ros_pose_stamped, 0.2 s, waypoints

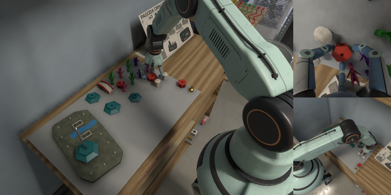R 535 -269 794, 4 6 -100, 100 0 4, 60, tips 0 -38 146, 33 19 147, -33 19 147. Base. Camera 73 374 1516, 40 -52 -75, -79 -61 0
pose: {position: {x: 0.5352, y: -0.2689, z: 0.7940}, orientation: {x: -0.706, y: -0.707, z: -0.034, w: 0.008}}
gripper: {position: 0.0602}
thumb: {thumb_x: 0.0000, thumb_y: -0.0378, thumb_z: 0.1464}
index: {index_x: 0.0333, index_y: 0.0191, index_z: 0.1467}
middle: {middle_x: -0.0329, middle_y: 0.0193, middle_z: 0.1468}
base: {forward: 0.0000, left: 0.0000, turn_left: 0.000}

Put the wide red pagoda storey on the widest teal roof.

pose: {position: {x: 0.5350, y: -0.2689, z: 0.7936}, orientation: {x: -0.706, y: -0.707, z: -0.034, w: 0.007}}
gripper: {position: 0.0578}
thumb: {thumb_x: 0.0000, thumb_y: -0.0353, thumb_z: 0.1464}
index: {index_x: 0.0313, index_y: 0.0182, index_z: 0.1467}
middle: {middle_x: -0.0305, middle_y: 0.0178, middle_z: 0.1468}
base: {forward: -0.0001, left: 0.0000, turn_left: 0.000}
